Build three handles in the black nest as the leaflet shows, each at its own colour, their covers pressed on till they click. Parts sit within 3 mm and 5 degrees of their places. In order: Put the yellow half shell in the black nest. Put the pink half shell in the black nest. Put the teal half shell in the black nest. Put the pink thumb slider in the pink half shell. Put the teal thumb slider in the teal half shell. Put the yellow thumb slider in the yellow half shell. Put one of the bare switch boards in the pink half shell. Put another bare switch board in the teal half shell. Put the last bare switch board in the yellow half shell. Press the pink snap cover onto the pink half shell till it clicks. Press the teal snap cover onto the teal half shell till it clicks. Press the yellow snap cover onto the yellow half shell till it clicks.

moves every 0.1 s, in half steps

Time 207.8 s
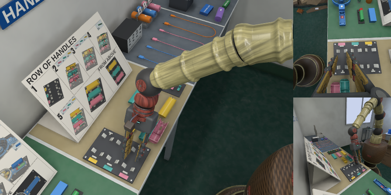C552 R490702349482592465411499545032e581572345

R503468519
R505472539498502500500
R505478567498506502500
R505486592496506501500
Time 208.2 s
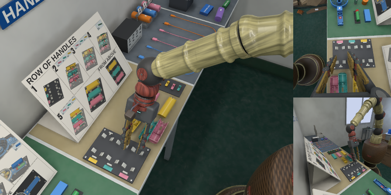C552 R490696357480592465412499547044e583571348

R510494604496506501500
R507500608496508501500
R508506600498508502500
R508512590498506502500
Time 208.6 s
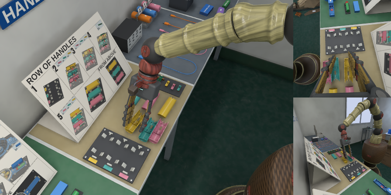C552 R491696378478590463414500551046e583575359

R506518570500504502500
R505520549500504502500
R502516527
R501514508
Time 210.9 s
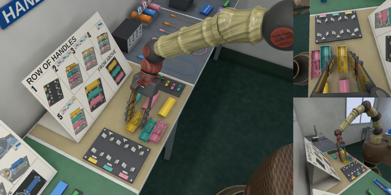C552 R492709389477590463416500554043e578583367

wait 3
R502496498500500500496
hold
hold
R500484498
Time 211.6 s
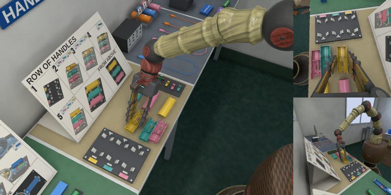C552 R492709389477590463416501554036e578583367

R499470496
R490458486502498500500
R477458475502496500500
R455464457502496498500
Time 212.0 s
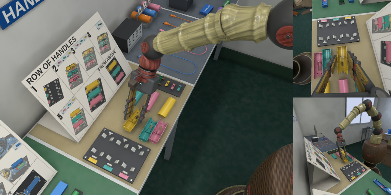C552 R489702387477590463415500553036e579581365

R437472443502494498500
R425480433502494498500
R423486431502494500500
R428494434502494500500
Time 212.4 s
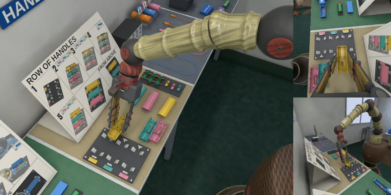C552 R475699375481591464413501549036e571583359

R436500441504494501500
R448506452502496500500
R463510464502496500500
R480512481
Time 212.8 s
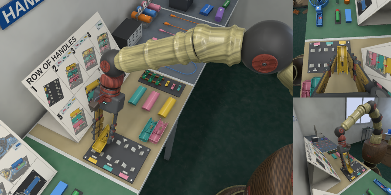C552 R464700364483592465411501546036e564588354

R493510493
R500506498
hold
hold
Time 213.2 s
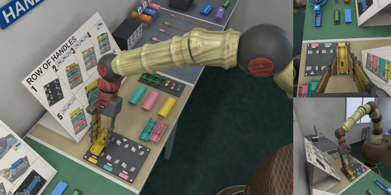C552 R462702363482592465411500545036e562590354

hold
hold
hold
R504496503
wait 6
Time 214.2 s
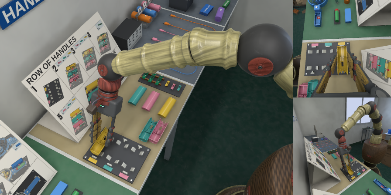C552 R462702364483592465411500545036e563589354

R502508498
R502518498500500502500
R503520496
R500510498
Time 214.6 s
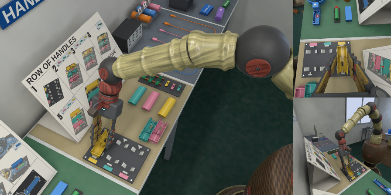C552 R462706363482592465411500545036e562591354

R500502498498500502500
R502500500495500503500
R504500501494500503500
R504500501494500503500
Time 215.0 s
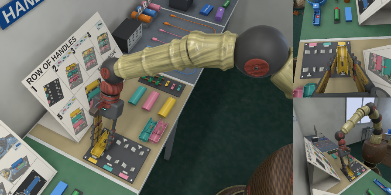C552 R462707363481591462411500545036e562592355

hold
R502498500
hold
hold
R502496500500500500510
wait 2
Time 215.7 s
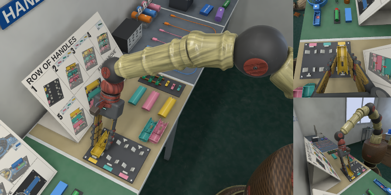C552 R462707363480590461411500545036e562592356

hold
hold
hold
hold
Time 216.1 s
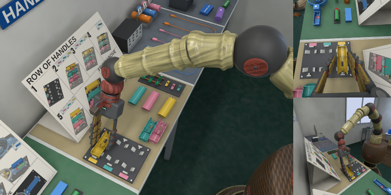C552 R462707363480590461411500545046e562592356

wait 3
R502482498
R504468501
R515462506503500496500
R532466517507500491470
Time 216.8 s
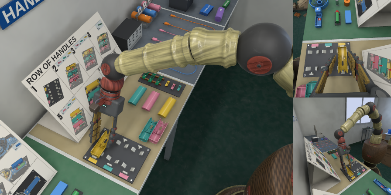C552 R464703364481590461411500545046e563589355

R558472530512498484500
R583478544517498476500
R600488552522498473500
R603494555524498469500
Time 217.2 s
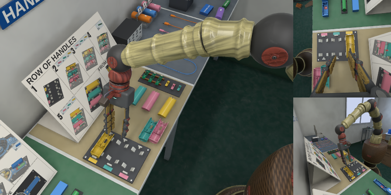C552 R476699371492595470411507545044e569583355

R601502554524496469500
R592508551522496471500
R577514541518498474500
R560516531513498480500
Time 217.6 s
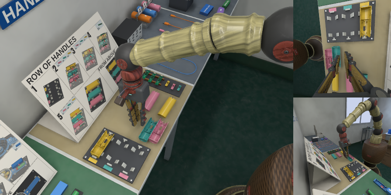C552 R497700382513598486413518545016e572580354

R536516517510498489500
R517514508505498495500
R506506501
hold
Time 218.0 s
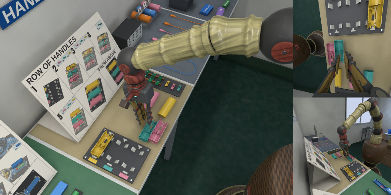C552 R501704385518598490413521545016e571581355

hold
hold
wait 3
R504512501502502502500
R504528501
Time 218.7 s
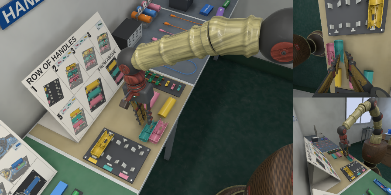C552 R501704385518598490413520546016e571581355

R504532499
R502526500502500500500
R502514500
hold
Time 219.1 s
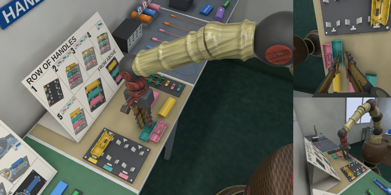C552 R502710385518598491414520546016e570583355

hold
R502496498500500502484
hold
hold
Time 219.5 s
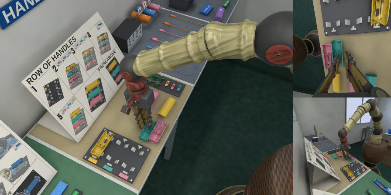C552 R502711385517598491413519546016e570583355

hold
hold
hold
hold
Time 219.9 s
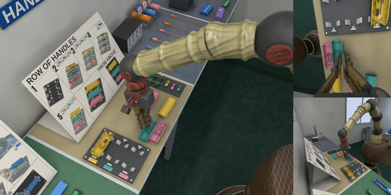C552 R502710385517598491413519546003e570583355

hold
R500496500
R496494501501500504500
R491490505505500509500
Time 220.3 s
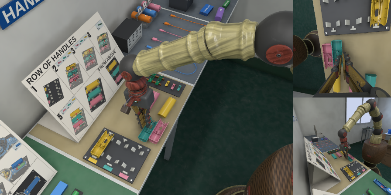C552 R501710385516598491413518546002e570583355

R489488507506500513500
R487490506508500513500
R485494506508500513500
R483496506508500513500
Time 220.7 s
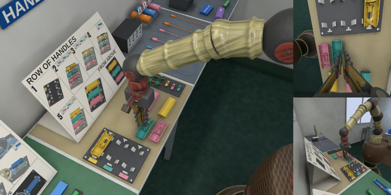C552 R498709387508600496412508547002e573580354

R485496506506500513500
R492500503505500511510
R496500501503500508508
hold
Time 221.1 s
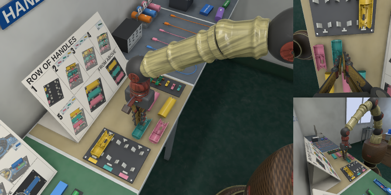C552 R496709388500600500412500547004e575579353

hold
hold
hold
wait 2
R504480499
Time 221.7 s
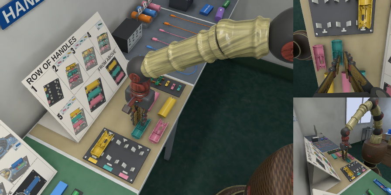C552 R495709388499600500412500547014e575579353

R506464497498500502532
R517456492491500505500
R530462486482500510500
R543470480474500515500
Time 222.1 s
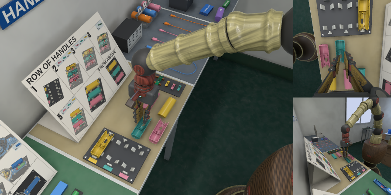C552 R498703386496600494412499547017e580574352

R554478475468498516500
R556486473465498517500
R552492475465500517500
R543500480472500514500
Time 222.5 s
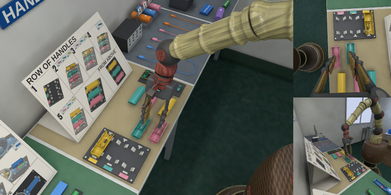C552 R509700381484595472412499547046e591569356

R535506483478500511500
R522510489485500506500
R513510494
R505506497
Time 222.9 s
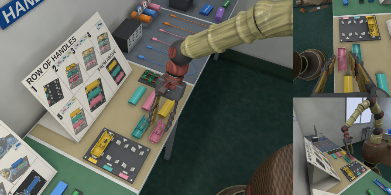C552 R514702379479590462412500547046e593570359

R503502496500500500500
hold
hold
hold
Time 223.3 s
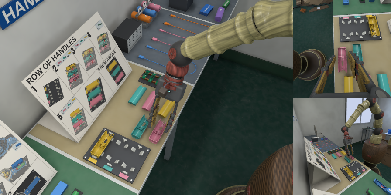C552 R514702379479590461412500547046e593571359

R502496498
hold
R503496496
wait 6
R500510500
R500524500498500500500
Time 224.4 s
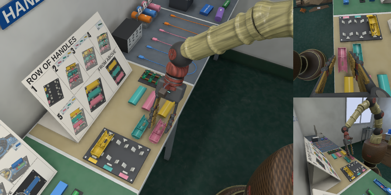C552 R514704379479590461412500547046e592571359

R500532500
R500526500
R502514500
R502502498
